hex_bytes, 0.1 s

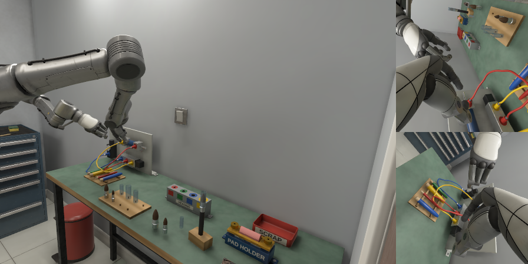R -352 319 1104, 28 91 30, -73 0 69, 13, tips 16 30 122, 18 72 124, 7 47 80, -11 44 71. L -485 326 1202, 44 70 57, -82 5 56, 14, tips 16 -29 123, 18 -71 123, 7 -47 80, -11 -44 72. Base. Camera 567, 1 22 98, 100 -6 0

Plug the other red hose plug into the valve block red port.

done
